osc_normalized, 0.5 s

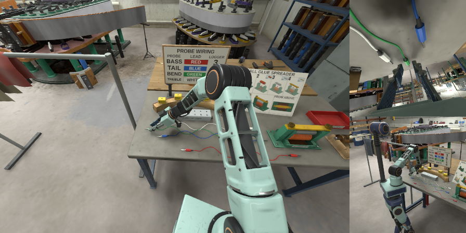R 423 481 36, -20 68 -71, -96 -28 1, 32. Base. Camera -6 163 710, 62 24 -74, 35 -94 0

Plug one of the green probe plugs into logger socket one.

[-0.002, 0.002, -0.068, 0.000, 0.000, 0.000, 0.53, 0.000, 0.000, 0.000]
